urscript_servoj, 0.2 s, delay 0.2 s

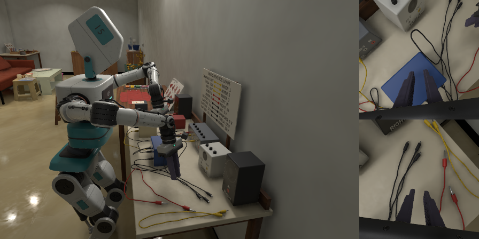R joints 110 47 -124 102 84 -69 91, 513 -296 80, 20 -15 -97, -59 -81 1, 23. L joints 111 9 -104 97 95 -71 65, 455 -46 164, 24 -10 -97, -38 -93 0, 23. Torso joints 323. Base. Camera 487 -1160 696, 4 93 -36, 100 -2 4
servoj([1.9224, 0.8234, -2.1596, 1.7881, 1.4723, -1.2071, 1.5902]) # right
rq_move(210) # right
servoj([1.9297, 0.1565, -1.8152, 1.6932, 1.6661, -1.2345, 1.1353]) # left
rq_move(209) # left
set_torso([0.323])
set_base([0.000, 0.000, 0.0000])

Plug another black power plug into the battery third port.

servoj([1.7793, 0.6333, -2.1020, 1.1990, 1.6072, -1.2113, 1.4268]) # right
servoj([1.9267, 0.1573, -1.8156, 1.6918, 1.6664, -1.2328, 1.1320]) # left
set_base([0.000, 0.000, -0.0003])
